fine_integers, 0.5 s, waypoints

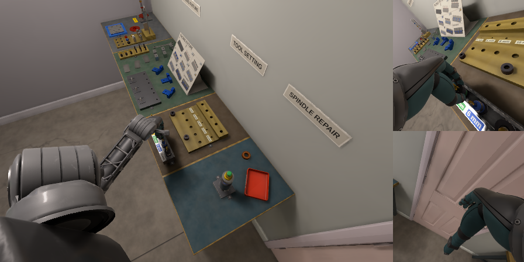R 345 -400 485, 0 0 -100, 100 0 0, 96, tips 15 -12 123, 21 106 124, 4 106 125, -13 107 122. L 247 561 67, 0 0 -100, -45 -89 0, 18, tips 14 -29 124, 24 -62 125, 6 -63 125, -10 -42 57. Base. Head 63 56. Camera 192 63 781, 25 50 -83, 89 -45 0
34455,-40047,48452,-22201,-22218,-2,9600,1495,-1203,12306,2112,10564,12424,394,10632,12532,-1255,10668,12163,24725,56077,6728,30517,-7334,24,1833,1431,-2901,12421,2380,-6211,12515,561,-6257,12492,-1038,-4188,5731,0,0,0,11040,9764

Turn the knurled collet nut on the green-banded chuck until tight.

34448,-40032,48470,-22194,-22219,4,9600,1492,-1200,12307,2112,10562,12425,393,10631,12533,-1256,10666,12164,24716,56048,6718,24057,-20221,-36,368,1503,-4562,11969,2194,-5401,12315,566,-5507,12259,-1036,-4238,5614,6,4,5,11033,9763
